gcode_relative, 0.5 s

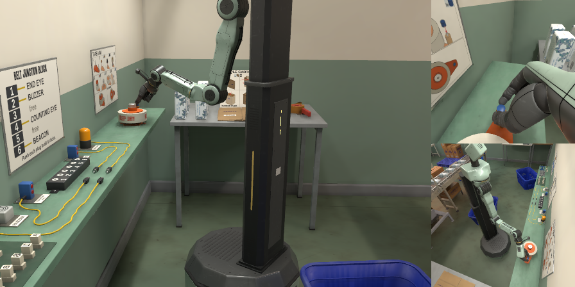R 691 12 93, 49 30 -82, 52 -85 -1, 6, tips 21 39 148, 21 74 150, 9 53 80, -14 51 72. Base. Camera -999 1673 533, 55 -79 -28, -82 -57 1

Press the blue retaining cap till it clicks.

G91 G1 X0.0 Y0.0 Z0.0 A0.0 B0.0 C0.0 S11.3
M100 (thumb) -0.3 -3.7 0.2
M100 (index) -0.5 2.5 0.1
M100 (middle) 0.0 0.2 1.6
M100 (ring) 0.1 -0.4 3.0
